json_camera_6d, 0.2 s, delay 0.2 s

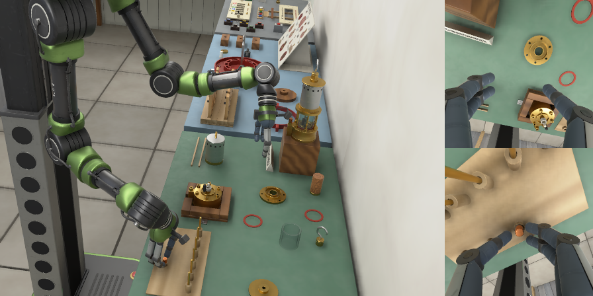R -167 308 1399, -8 84 54, -52 43 -74, 20, tips 0 -19 145, 12 18 146, -12 18 146. L 135 -10 1670, -8 84 54, 10 54 -83, 74, tips 0 46 145, 12 -45 147, -12 -45 146. Base. Camera 1901, 8 -84 -54
{"right": {"position": [-0.167, 0.308, 1.399], "rotation": [0.851, 0.340, -0.401, -0.520, 0.427, -0.740], "gripper": 0.020, "thumb": [0.000, -0.019, 0.145], "index": [0.012, 0.018, 0.146], "middle": [-0.012, 0.018, 0.146]}, "left": {"position": [0.135, -0.010, 1.670], "rotation": [0.992, 0.008, 0.129, 0.105, 0.541, -0.834], "gripper": 0.074, "thumb": [0.000, 0.046, 0.145], "index": [0.012, -0.045, 0.147], "middle": [-0.012, -0.045, 0.146]}, "base": [0.000, 0.000, 0.000]}

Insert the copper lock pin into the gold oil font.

{"right": {"position": [-0.167, 0.308, 1.399], "rotation": [0.851, 0.340, -0.401, -0.520, 0.428, -0.740], "gripper": 0.010, "thumb": [0.000, -0.014, 0.145], "index": [0.012, 0.013, 0.146], "middle": [-0.012, 0.013, 0.146]}, "left": {"position": [0.135, -0.010, 1.670], "rotation": [0.992, 0.008, 0.129, 0.105, 0.541, -0.834], "gripper": 0.075, "thumb": [0.000, 0.047, 0.145], "index": [0.012, -0.045, 0.146], "middle": [-0.012, -0.045, 0.146]}, "base": [0.000, 0.000, 0.000]}
